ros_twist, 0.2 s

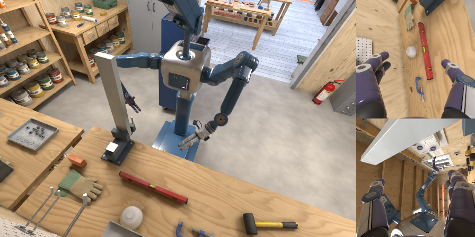R 393 -264 227, 58 63 52, 8 59 -80, 126, tips 0 -75 146, 12 74 147, -12 74 147. L 638 212 312, 55 -57 -60, -63 18 -75, 109, tips 0 64 145, 12 -62 146, -12 -62 146. Camera 1133 288 1098, -63 -17 -75, -34 94 7

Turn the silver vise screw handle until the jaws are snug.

right_twist: {linear: {x: -0.036, y: 0.089, z: -0.115}, angular: {x: 0.32, y: 0.94, z: -0.13}}
right_gripper: {position: 0.126}
right_thumb: {thumb_x: 0.000, thumb_y: 0.000, thumb_z: 0.000}
right_index: {index_x: 0.000, index_y: 0.000, index_z: 0.000}
right_middle: {middle_x: 0.000, middle_y: 0.000, middle_z: 0.000}
left_twist: {linear: {x: 0.000, y: 0.000, z: 0.000}, angular: {x: 0.00, y: 0.00, z: 0.00}}
left_gripper: {position: 0.109}
left_thumb: {thumb_x: 0.000, thumb_y: 0.000, thumb_z: 0.000}
left_index: {index_x: 0.000, index_y: 0.000, index_z: 0.000}
left_middle: {middle_x: 0.000, middle_y: 0.000, middle_z: 0.000}
